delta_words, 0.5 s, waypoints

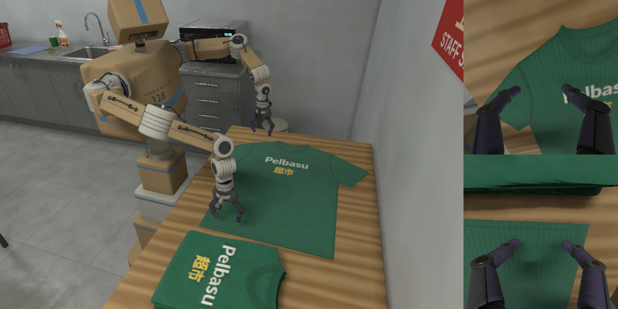R -48 783 746, 0 100 0, -94 0 33, 69, tips 0 -43 146, 0 43 147. L 128 742 1296, -1 100 0, 85 1 -52, 69, tips 0 43 146, 0 -42 147. Base. Camera 845, -2 56 83, 100 4 0

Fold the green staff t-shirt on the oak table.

R right 3 down 21 near 1 tipaway 0 open 1t500499500i500500500 L right 28 down 63 away 24 ccw 12 open 1t500500500i500500500 B500500500
